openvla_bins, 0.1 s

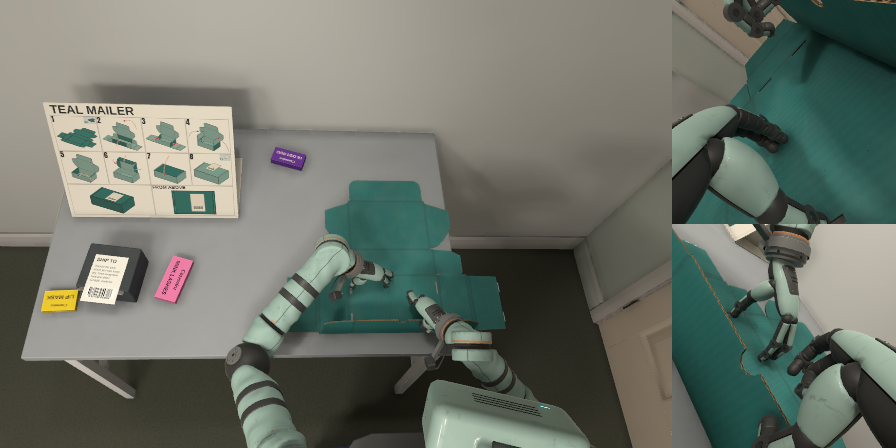R 185 208 1191, -18 27 95, -42 -89 18, 28, tips 13 11 91, 13 67 92, 5 37 63. L 83 151 1271, -4 46 89, -99 8 -8, 70, tips 13 2 104, 18 -81 106, 3 -81 105. Base. Camera 1974, 7 -47 -88

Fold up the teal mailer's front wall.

128 122 135 125 130 128 83 128 128 128 128 128 128 128 128 128 128 128 128 128 128 128 214 128 128 128 128 128 128 128 128 128 128 128 128
